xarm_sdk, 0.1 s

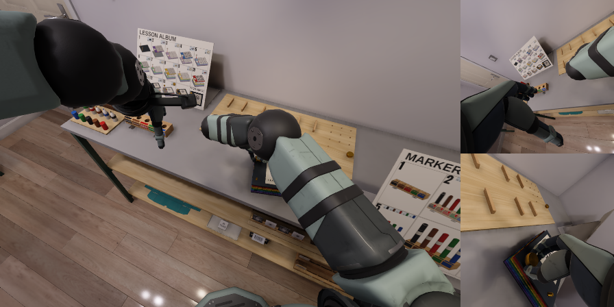R 549 -210 870, -1 1 -100, -20 -98 -1, 18, tips 13 25 104, 20 58 105, 5 54 104, -9 36 47. L 476 62 1152, 0 0 -100, -100 0 0, 81, tips 13 10 103, 18 -89 104, 3 -89 105, -11 -90 102. Base. Camera 130 -16 1457, 62 -13 -77, -21 -98 0
right.set_servo_cartesian([549.2, -209.7, 870.2, -179.7, 0.8, -11.4])
right.set_gripper_position(194)
right.move_thumb(13.3, 24.9, 104.3)
right.move_index(20.4, 57.8, 105.3)
right.move_middle(4.8, 54.1, 104.0)
right.move_ring(-8.6, 36.3, 47.0)
left.set_servo_cartesian([475.7, 61.9, 1152.3, 179.9, 0.0, -90.0])
left.set_gripper_position(850)
left.move_thumb(12.6, 10.3, 103.3)
left.move_index(17.7, -89.0, 104.3)
left.move_middle(3.4, -89.5, 105.3)
left.move_ring(-10.6, -90.1, 102.1)
base.move(0.0, 0.0, 0.0)

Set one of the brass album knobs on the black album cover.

right.set_servo_cartesian([548.5, -210.8, 871.4, -179.7, 0.9, -4.9])
right.set_gripper_position(198)
right.move_thumb(13.3, 23.9, 104.3)
right.move_index(19.4, 57.6, 105.3)
right.move_middle(4.8, 55.1, 104.1)
right.move_ring(-8.6, 36.3, 46.6)
left.set_servo_cartesian([475.7, 61.6, 1152.2, 179.9, 0.1, -90.0])
base.move(0.2, 0.1, 0.0)
